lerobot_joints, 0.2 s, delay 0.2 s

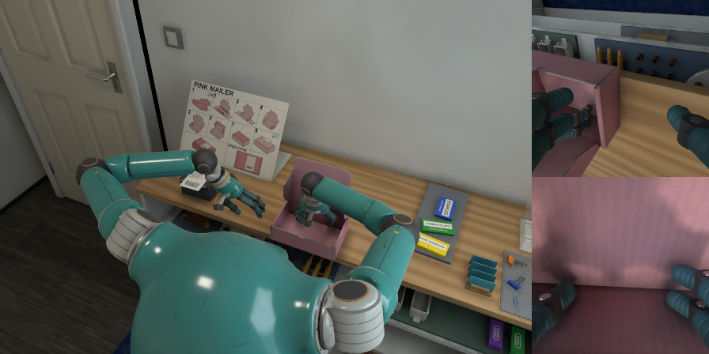R joints 79 26 -74 80 59 -77 -24, 538 -7 846, 31 0 -95, -10 99 -3, 76, tips 0 -46 146, 12 49 147, -12 46 147. L joints 51 74 -44 128 82 -64 -28, 396 171 949, 24 -42 -87, 7 91 -42, 76, tips 0 47 146, 12 -46 147, -12 -46 147. Torso joints 486. Base. Camera -423 -282 1890, 68 33 -65, 42 -91 -1
{"right_j1.pos": 79.1, "right_j2.pos": 25.8, "right_j3.pos": -74.1, "right_j4.pos": 79.8, "right_j5.pos": 59.1, "right_j6.pos": -77.3, "right_j7.pos": -23.6, "right_grip.pos": 60, "right_thumb_x.pos": 0.0, "right_thumb_y.pos": -45.6, "right_thumb_z.pos": 145.8, "right_index_x.pos": 11.5, "right_index_y.pos": 48.8, "right_index_z.pos": 146.9, "right_middle_x.pos": -11.5, "right_middle_y.pos": 46.3, "right_middle_z.pos": 146.7, "left_j1.pos": 51.0, "left_j2.pos": 74.4, "left_j3.pos": -44.1, "left_j4.pos": 128.2, "left_j5.pos": 81.8, "left_j6.pos": -63.7, "left_j7.pos": -28.3, "left_grip.pos": 60, "left_thumb_x.pos": 0.0, "left_thumb_y.pos": 47.4, "left_thumb_z.pos": 145.9, "left_index_x.pos": 11.5, "left_index_y.pos": -45.7, "left_index_z.pos": 147.3, "left_middle_x.pos": -11.5, "left_middle_y.pos": -45.7, "left_middle_z.pos": 147.3, "t1.pos": 486.2, "forward.pos": 0.0, "left.pos": 0.0, "turn_left.pos": 0.0}

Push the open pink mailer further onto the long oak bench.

{"right_j1.pos": 79.0, "right_j2.pos": 25.8, "right_j3.pos": -74.2, "right_j4.pos": 79.8, "right_j5.pos": 59.1, "right_j6.pos": -77.3, "right_j7.pos": -23.6, "right_grip.pos": 68, "right_thumb_x.pos": 0.0, "right_thumb_y.pos": -52.5, "right_thumb_z.pos": 145.8, "right_index_x.pos": 11.5, "right_index_y.pos": 50.6, "right_index_z.pos": 147.0, "right_middle_x.pos": -11.5, "right_middle_y.pos": 50.7, "right_middle_z.pos": 146.7, "left_j1.pos": 50.8, "left_j2.pos": 74.8, "left_j3.pos": -44.1, "left_j4.pos": 129.1, "left_j5.pos": 80.9, "left_j6.pos": -63.9, "left_j7.pos": -27.5, "left_grip.pos": 68, "left_thumb_x.pos": 0.0, "left_thumb_y.pos": 51.8, "left_thumb_z.pos": 145.8, "left_index_x.pos": 11.5, "left_index_y.pos": -50.6, "left_index_z.pos": 146.7, "left_middle_x.pos": -11.5, "left_middle_y.pos": -50.7, "left_middle_z.pos": 146.7, "t1.pos": 486.2, "forward.pos": 0.2, "left.pos": 0.0, "turn_left.pos": 0.0}
